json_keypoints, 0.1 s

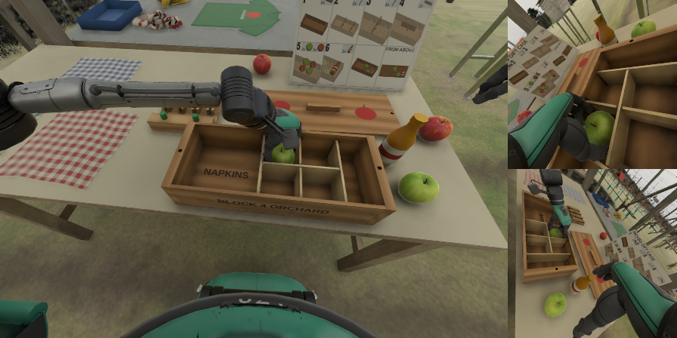R 378 -386 255, 1 0 -100, 75 66 1, 96, tips 15 -12 123, 21 106 124, 4 106 125, -13 107 122, -28 104 102. L 445 -46 72, -1 0 -100, -66 75 0, 46, tips 15 -5 124, 15 -88 125, 6 -45 69, -10 -41 61, -22 -41 54. Base. Head 3 49. Camera 135 4 451, 55 3 -83, 5 -100 -1
{"right": {"points": [376.9, -385.7, 374.8, 334.5, -423.8, 254.4, 421.6, -347.2, 255.3], "thumb": [14.9, -12.0, 123.1], "index": [21.1, 105.6, 124.2], "middle": [4.0, 106.3, 125.3], "ring": [-12.5, 106.7, 121.6], "little": [-28.1, 104.4, 102.2]}, "left": {"points": [446.0, -46.0, 192.0, 423.3, -21.6, 72.1, 466.9, -71.1, 71.9], "thumb": [15.2, -5.4, 124.5], "index": [15.1, -87.8, 125.3], "middle": [6.1, -45.0, 69.4], "ring": [-10.4, -41.3, 60.5], "little": [-22.2, -40.7, 54.2]}, "base": [0.0, 0.0, 0.000], "head": [0.051, 0.849]}

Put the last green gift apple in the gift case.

{"right": {"points": [376.9, -385.6, 374.9, 334.4, -423.8, 254.4, 421.5, -347.2, 255.3]}, "left": {"points": [446.4, -46.6, 210.4, 423.7, -22.3, 90.5, 467.2, -71.7, 90.3], "thumb": [15.1, -5.4, 124.5], "index": [15.1, -88.0, 125.3], "middle": [6.1, -43.9, 73.4], "ring": [-9.4, -39.3, 64.4], "little": [-21.3, -39.1, 58.8]}}
